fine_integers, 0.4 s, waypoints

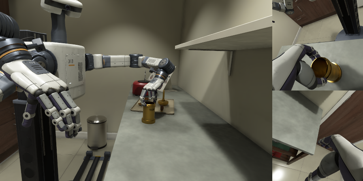R 342 -469 1001, 0 0 -100, 100 0 0, 96, tips 15 -12 123, 21 106 124, 4 106 125, -13 107 122, -28 104 102. L 482 125 907, 1 -1 -100, 67 74 0, 56, tips 15 -11 124, 24 -82 125, 6 -82 124, -10 -42 56, -22 -41 51. Base. Camera 582 -774 1147, -19 96 -19, 98 20 3
34175,-46938,100074,22215,22199,2,9600,1493,-1204,12306,2112,10566,12423,394,10634,12532,-1255,10669,12162,-2814,10437,10222,48187,12532,90654,11171,29216,-73,5615,1465,-1057,12408,2384,-8162,12494,586,-8182,12406,-1039,-4239,5579,-2189,-4147,5110,0,0,0

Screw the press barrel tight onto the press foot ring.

34371,-46925,100040,22220,22212,-8,9600,1492,-1201,12307,2112,10562,12425,393,10631,12533,-1256,10666,12164,-2815,10434,10224,48102,12537,89307,23093,21266,-17,4189,1729,-4138,11830,2227,-6692,12327,621,-6803,12206,-1061,-4265,5547,-2113,-4058,5174,-6,23,-12
